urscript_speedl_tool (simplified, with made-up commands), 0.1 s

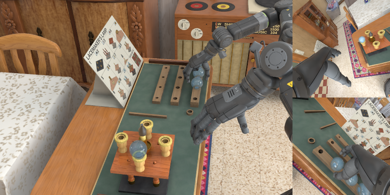R 183 900 1284, 0 100 -1, -100 0 -4, 68, tips 15 5 124, 24 88 125, 6 88 125, -10 40 66, -21 39 60. L 142 561 581, 0 100 0, 100 0 4, 96, tips 15 12 123, 21 -106 124, 4 -106 125, -13 -107 122, -28 -104 102. Base. Camera 994, -4 61 79, 100 6 0

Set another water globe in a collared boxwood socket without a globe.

right: speedl(in_tool([0.002, 0.004, 0.058, 0.00, 0.00, 0.00]), a=5)
right: rq_move(76)
right: set_thumb([0.000, 0.000, 0.000])
right: set_index([0.000, 0.000, 0.000])
right: set_middle([0.000, 0.000, 0.000])
right: set_ring([0.000, 0.000, 0.000])
right: set_little([0.000, 0.000, 0.000])
left: speedl(in_tool([0.000, 0.000, 0.000, 0.00, 0.00, 0.00]), a=5)
left: rq_move(0)
left: set_thumb([0.000, 0.000, 0.000])
left: set_index([0.000, 0.000, 0.000])
left: set_middle([0.000, 0.000, 0.000])
left: set_ring([0.000, 0.000, 0.000])
left: set_little([0.000, 0.000, 0.000])
set_base([0.000, 0.000, 0.00])
